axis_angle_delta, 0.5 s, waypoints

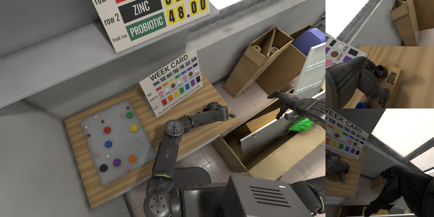R 418 -315 372, 0 0 -100, 100 0 0, 81, tips 13 -10 103, 18 89 104, 3 90 105, -11 90 102, -24 88 86. L 539 -155 52, -6 1 -100, -99 8 6, 28, tips 12 -11 104, 12 -67 105, 5 -36 62, -8 -34 56, -18 -33 50. Base. Camera 174 173 1009, 39 0 -92, -6 -100 -3

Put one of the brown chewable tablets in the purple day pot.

right position: 0.1 0.0 0.0; rotation: 0.17 0.98 -0.06 0.1; thumb: 0.0 0.0 0.0; index: 0.0 0.0 0.0
left position: 0.6 0.2 1.4; rotation: 0.20 0.98 0.08 0.4; gripper: 2.8; thumb: 0.0 -0.1 0.0; index: 0.0 0.0 0.0; middle: 0.0 0.0 0.0; ring: 0.0 0.0 0.0; little: 0.0 0.0 0.0
base: 0.0 0.0 0.0
